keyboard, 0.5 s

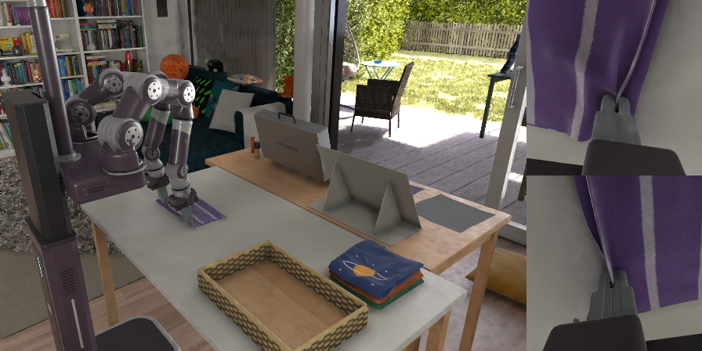R -291 783 1471, 10 98 15, 77 -17 61, 3. L -419 783 1644, 15 99 7, -77 16 -62, 2. Base. Camera 1602, 0 38 93, 100 0 0

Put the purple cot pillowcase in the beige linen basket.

R> x3 L> d1 s1 k1 j1 z15
